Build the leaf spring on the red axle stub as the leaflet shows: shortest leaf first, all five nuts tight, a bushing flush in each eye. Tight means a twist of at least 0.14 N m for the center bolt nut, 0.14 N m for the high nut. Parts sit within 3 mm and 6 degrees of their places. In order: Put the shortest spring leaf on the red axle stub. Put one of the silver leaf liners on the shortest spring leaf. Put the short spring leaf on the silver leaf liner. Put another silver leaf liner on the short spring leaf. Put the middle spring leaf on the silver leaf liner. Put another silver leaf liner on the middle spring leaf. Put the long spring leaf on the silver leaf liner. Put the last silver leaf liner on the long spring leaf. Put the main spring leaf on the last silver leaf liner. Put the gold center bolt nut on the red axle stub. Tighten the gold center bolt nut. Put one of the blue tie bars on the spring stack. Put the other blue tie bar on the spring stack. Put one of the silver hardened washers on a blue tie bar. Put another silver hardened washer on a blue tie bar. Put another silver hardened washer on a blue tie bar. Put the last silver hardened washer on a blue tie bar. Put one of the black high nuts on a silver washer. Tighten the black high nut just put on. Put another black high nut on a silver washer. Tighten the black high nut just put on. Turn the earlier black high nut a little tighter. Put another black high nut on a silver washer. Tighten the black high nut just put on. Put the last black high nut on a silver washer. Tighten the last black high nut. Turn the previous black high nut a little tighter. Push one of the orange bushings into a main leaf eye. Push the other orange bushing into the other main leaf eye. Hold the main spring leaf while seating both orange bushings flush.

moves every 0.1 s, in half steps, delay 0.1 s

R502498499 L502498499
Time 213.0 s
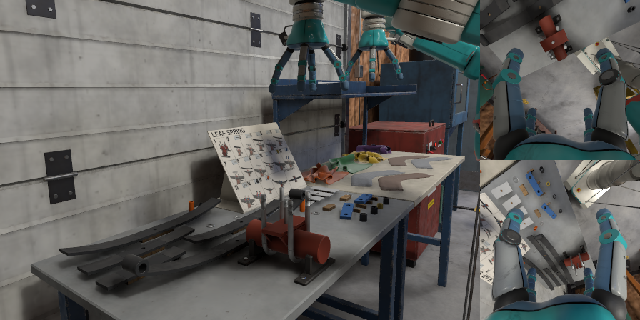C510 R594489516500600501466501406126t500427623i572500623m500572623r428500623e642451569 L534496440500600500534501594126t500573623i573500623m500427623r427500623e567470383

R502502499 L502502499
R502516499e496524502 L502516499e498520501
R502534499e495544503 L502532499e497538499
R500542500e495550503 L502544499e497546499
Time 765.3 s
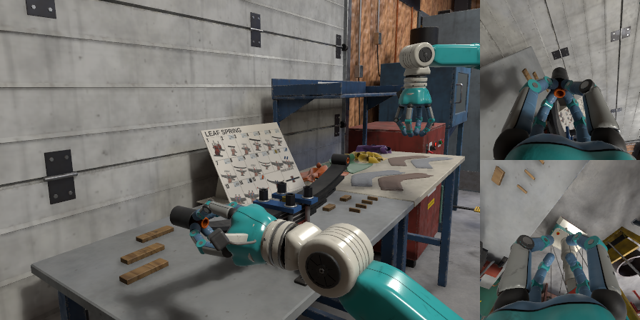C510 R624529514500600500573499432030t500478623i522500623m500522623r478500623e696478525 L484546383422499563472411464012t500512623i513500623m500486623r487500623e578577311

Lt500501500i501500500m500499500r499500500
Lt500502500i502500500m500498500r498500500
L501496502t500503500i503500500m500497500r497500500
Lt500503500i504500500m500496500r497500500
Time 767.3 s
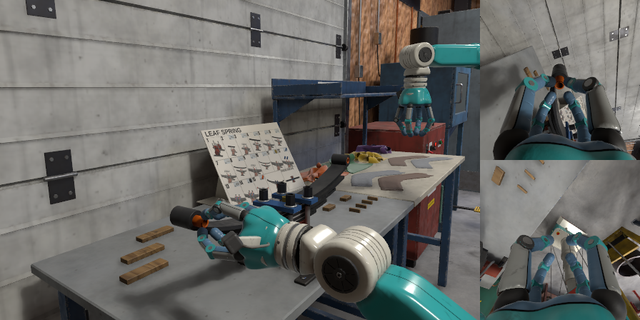C510 R624529514500600499573499432030t500478623i522500623m500522623r478500623e696478525 L487546380422499563472411464018t500515623i516500623m500484623r484500623e582578309

Lt500495500i495500500m500505500r505500500
Lt500497500i495500500m500505500
Lt500496498i495500498m500505498r506500497
Lt500490495i487500493m500514493r515500492
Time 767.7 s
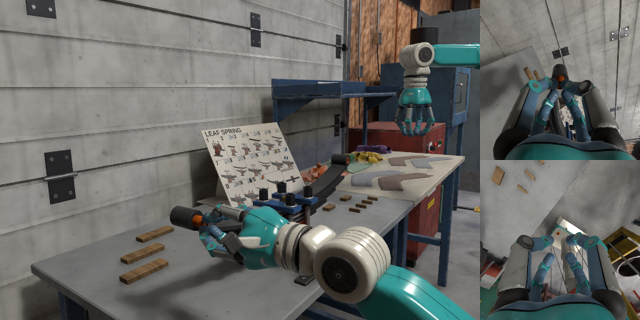C510 R624529514500600499573499432030t500478623i522500623m500522623r478500623e696478525 L487546380422499563472411464009t500511623i512500623m500488623r489500623e582578309

Lt500500501i499500500m500501500r501500500
L500496500t500502502m500498502r497500502
Li502500502
L497496502t500501500
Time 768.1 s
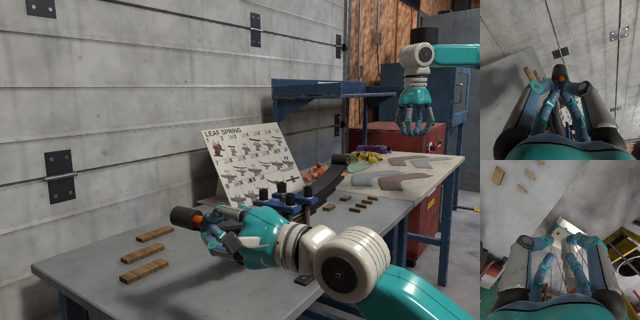C510 R624529514500600499573499432030t500478623i522500623m500522623r478500623e696478525 L487546380422499563472411464006t500509623i510500623m500490623r490500623e582578309

L495496504
L494496505
L492496506
L493498508
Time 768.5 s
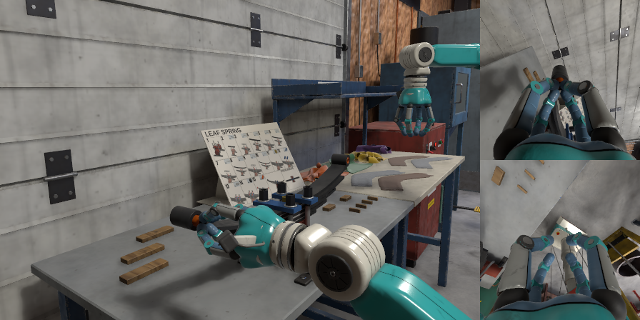C510 R624529514500600499573499432030t500478623i522500623m500522623r478500623e696478525 L486546381422499563472411464007t500510623i510500623m500490623r490500623e581578310

L493498508
L492496506
L494496505
L495496504
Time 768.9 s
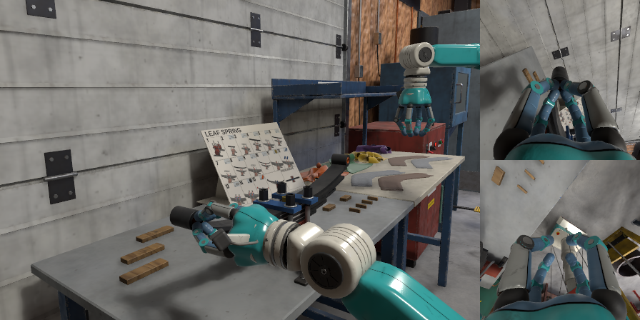C510 R624529514500600499573499432030t500478623i522500623m500522623r478500623e696478525 L484546383422499563472411464007t500510623i510500623m500490623r490500623e579578312

L497496502
L497496502
L497496502
L500498500
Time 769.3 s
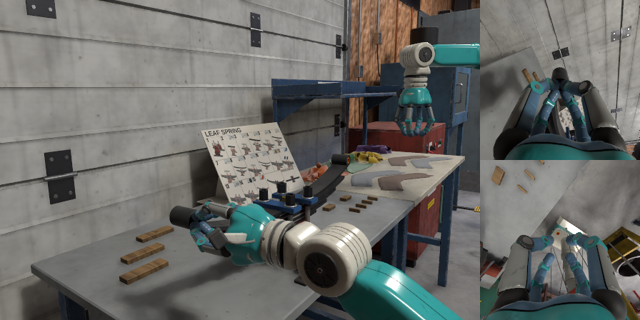C510 R624529514500600500573499432030t500478623i522500623m500522623r478500623e696478525 L483546384422499563472411464006t500510623i510500623m500490623r490500623e578577312

R500498500
Lm500499500
hold
Lt500501500
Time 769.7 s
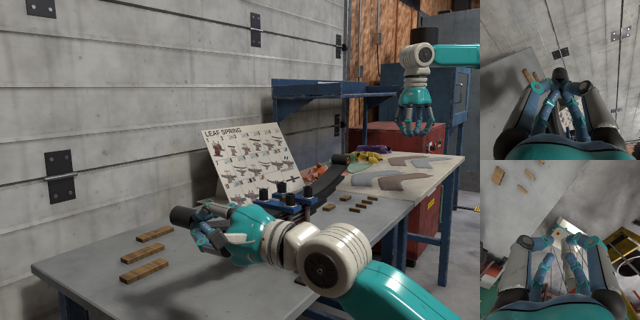C510 R624529514500600500573499432030t500478623i522500623m500522623r478500623e695478525 L483546383422499563472411464006t500510623i510500623m500490623r490500623e578577312

hold
hold
hold
L500496503i501500500
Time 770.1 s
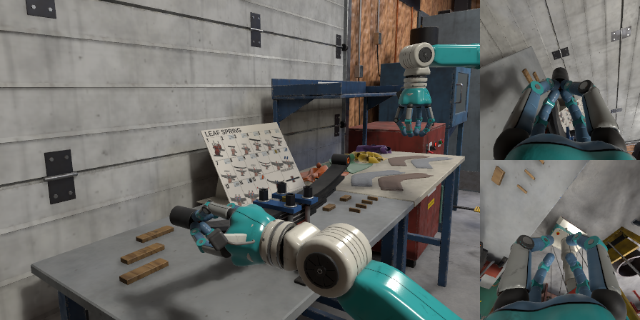C510 R624529514500600499573499432030t500478623i522500623m500522623r478500623e695478525 L483546383422499563472411464007t500510623i510500623m500490623r490500623e578577312

L498496504
L495496506
L493496508t500500501i501500501
L492496509
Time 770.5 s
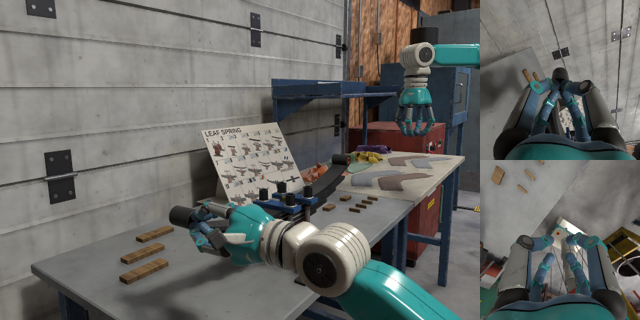C510 R624529514500600500573499432030t500478623i522500623m500522623r478500623e695478525 L483546384422499563472411464007t500510623i510500623m500490623r490500623e578577313

L490496510
L490496510m500499501
hold
hold
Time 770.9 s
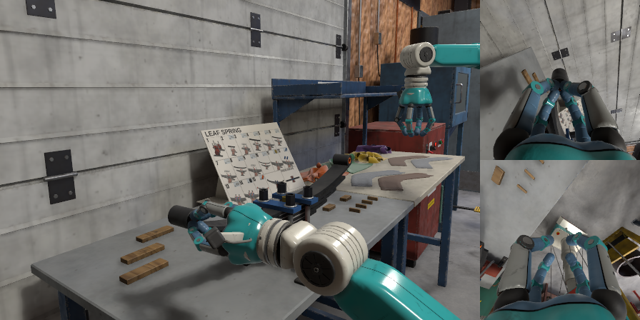C510 R624529514500600500573500432030t500478623i522500623m500522623r478500623e695478525 L482546384422499562472411464006t500509623i509500623m500490623r491500623e577577313

Lt500502501
Lr498500501
Lt500503501i502500501
L492498509
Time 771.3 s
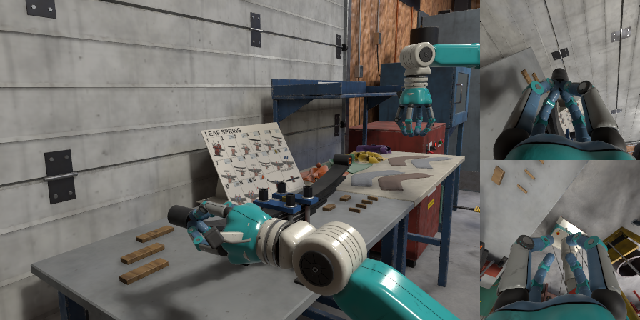C510 R624529514500600500573499432030t500478623i522500623m500522623r478500623e695478525 L482546384422499562472411464006t500509623i509500623m500490623r491500623e577577314

L490498510
L489498511
Lt500503502r497500502
Li503500501
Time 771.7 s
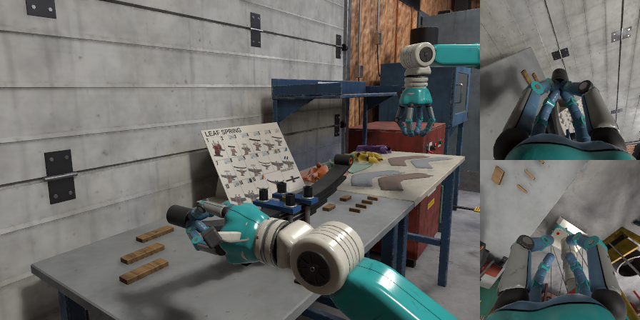C510 R624529514500600500573500432030t500478623i522500623m500522623r478500623e695478525 L481546385422499562472411464005t500509622i509500623m500491623r491500622e577577314

Lt500504502m500497501
Lr496500502
Lt500504502
L493498511m500497502
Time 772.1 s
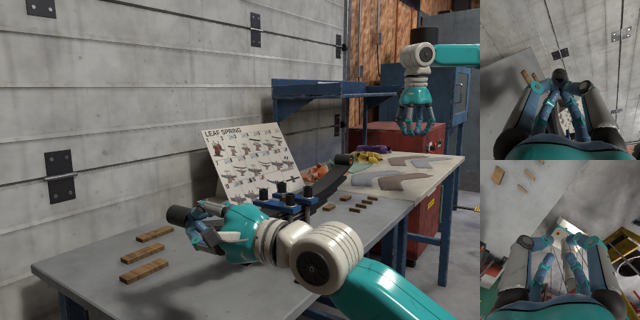C510 R624529514500600500573500432030t500478623i522500623m500522623r478500623e695478525 L481546385422499563472411464006t500509622i510500623m500490623r491500623e576577314

L491498512i503500502r495500502
L491498512t500505503
Lm500496502
hold
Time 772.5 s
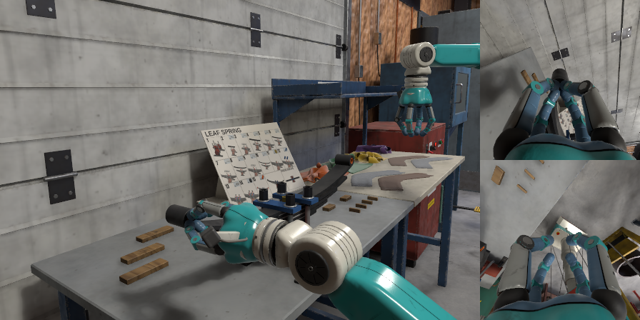C510 R624529514500600500573500432030t500478623i522500623m500522623r478500623e695478525 L481546385422499562472411464005t500509623i510500623m500491623r491500623e576577315

Li504500502r495500503
Lt500507503i505500502m500494502r493500503
L498498504t500517502i515500501m500485501r483500502
L506496495t500528501i526500500m500473500r472500501
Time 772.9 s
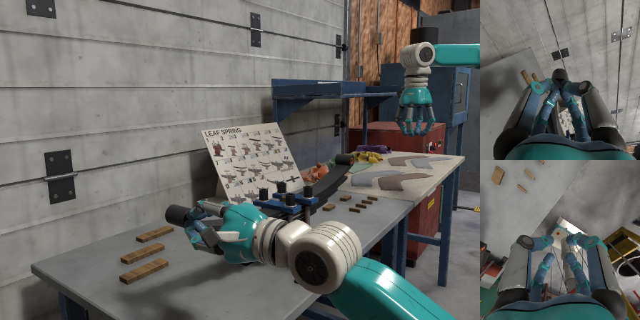C510 R624529514500600500573500432030t500478623i522500623m500522623r478500623e695478525 L481546385422499562472411464007t500510623i510500623m500490623r491500623e576577315

L510496490491500507500t500528499i528500498m500471499r469500499
L510496490479500516500t500510499i513500499r482500499e506500488
L509496493470500523500t500497499i501500500m500497500r499500499e508502497
L506496495464500528500t500493500i495500501m500506501r506500500e504500495
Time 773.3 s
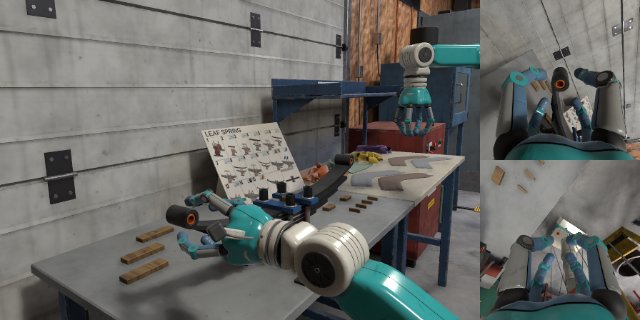C510 R624529514500600500573499432030t500478623i522500623m500522623r478500623e695478525 L483546383422499563480406474061t500536623i535500623m500462622r463500623e578577312

L503496498467500529500r507500500e499498493
L502496499470500526500m500505500e498498494
L502496499479500516500
L502496499492500506500
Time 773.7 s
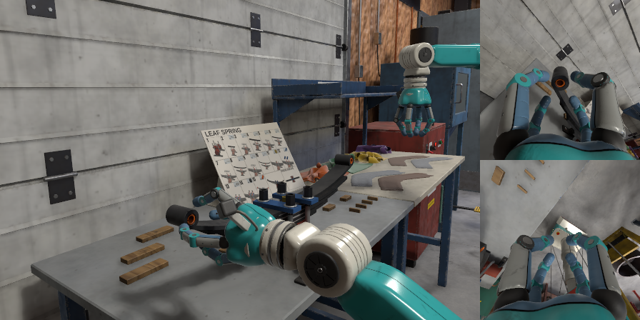C510 R624529514500600499573499432030t500478623i522500623m500522623r478500623e695478525 L483546383422499563499400498048t500530623i530500624m500469623r470500623e578577311

hold
hold
hold
L492496506
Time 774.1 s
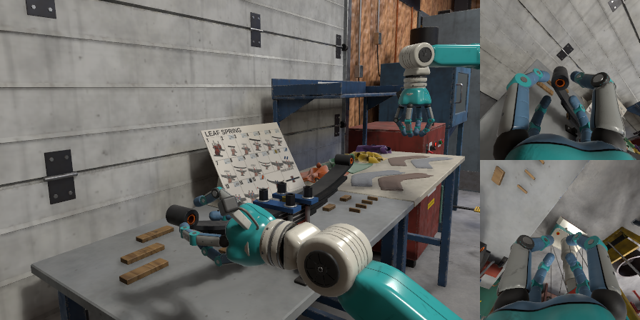C510 R624529514500600499573499432030t500478623i522500623m500522623r478500623e695478525 L483546383422499563500400500047t500530623i530500624m500470623r470500623e578577311

L483496514
L479496519
L481496518
L484496512
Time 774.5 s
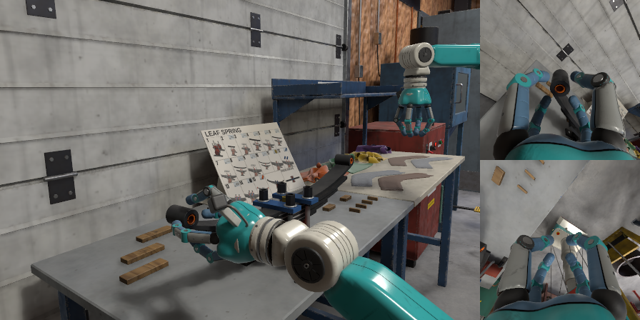C510 R624529514500600499573499432030t500478623i522500623m500522623r478500623e695478525 L479546386422499563500400499047t500530623i530500624m500470623r470500623e575576313

L491496507
hold
L500496500
hold
hold
